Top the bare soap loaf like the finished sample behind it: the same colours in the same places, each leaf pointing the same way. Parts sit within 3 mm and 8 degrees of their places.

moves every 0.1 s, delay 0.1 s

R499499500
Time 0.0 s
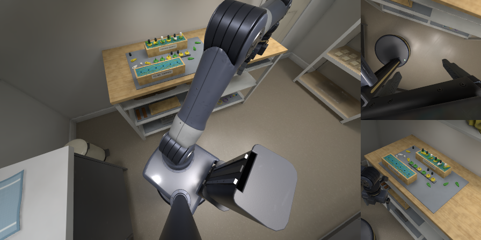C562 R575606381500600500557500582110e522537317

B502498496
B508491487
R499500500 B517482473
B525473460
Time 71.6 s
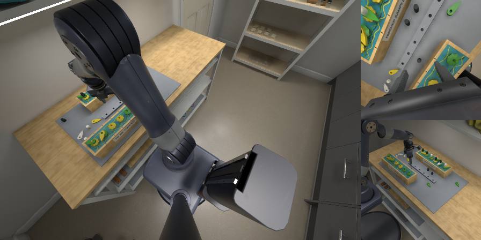C562 R402636354494599512597503525071e462532303

R510504567507495502500
R510505568507495502500
R510506567508495502500
R510507567508495502500
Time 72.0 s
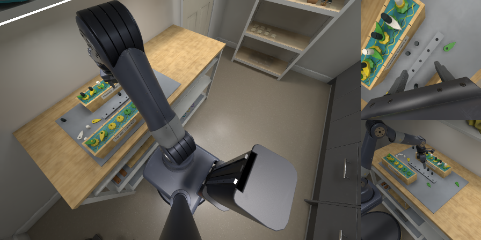C562 R406638383490597520595503532071e461537316

R510508566507496503500
R510510566507496503500
R510511565508496502500
R510512565507496501500
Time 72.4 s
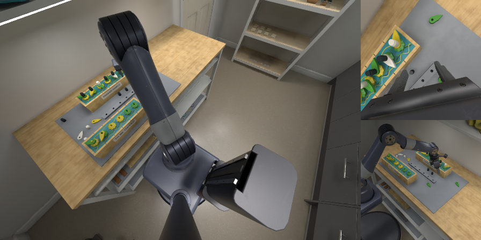C562 R410642411485595529592503539071e460545330

R510514565507496501500
R509518563507496502500
R509521561506497502500
R508525553505497501500
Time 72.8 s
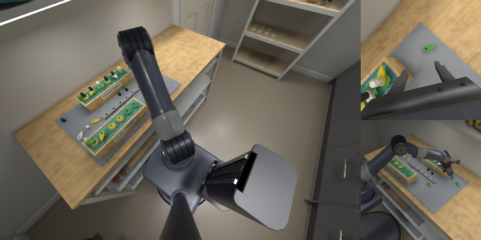C562 R415650443481591537590501545071e460565350

R506526542504498501500
R503524527503499501500
R501519513
R500511504
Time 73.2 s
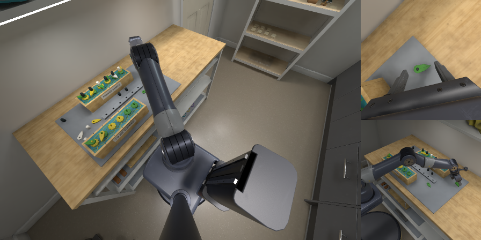C562 R417659455479590539589500546071e460578358

hold
hold
hold
hold
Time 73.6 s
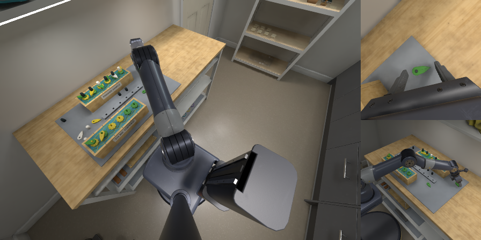C562 R417661456479589540589500546071e460581359

hold
R500499498
R500499497
R500498498
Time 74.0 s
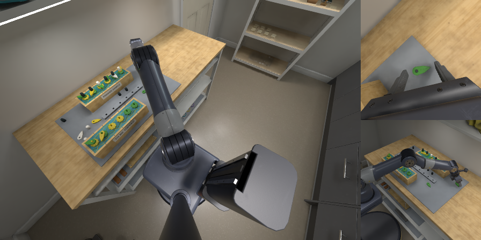C562 R417661456479589540589500546071e460581359

R500498499
hold
hold
R500508500500499500500
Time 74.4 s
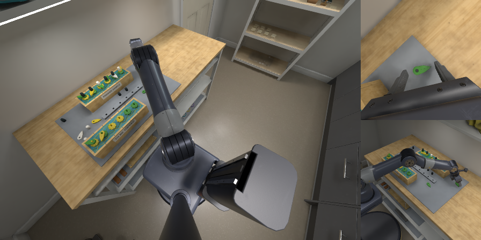C562 R417661456479589540589500546071e460581359

R500516501
R500515500
R500507499501500500481
hold
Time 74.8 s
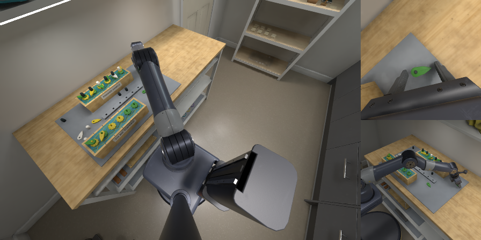C562 R416666456479589540588500547071e460584360

hold
hold
hold
hold
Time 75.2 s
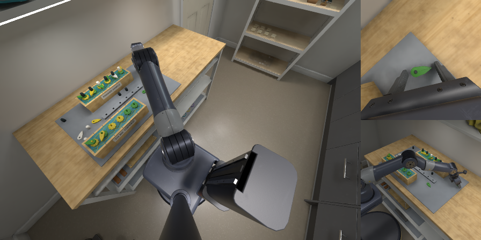C562 R416667456479589540588499547068e460584360

hold
hold
hold
hold
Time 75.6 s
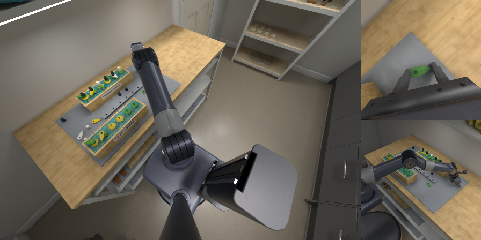C562 R416667456479589540588499547056e460584360

R501498499500500500495
R501491499
R501483496
R502478478499503500500
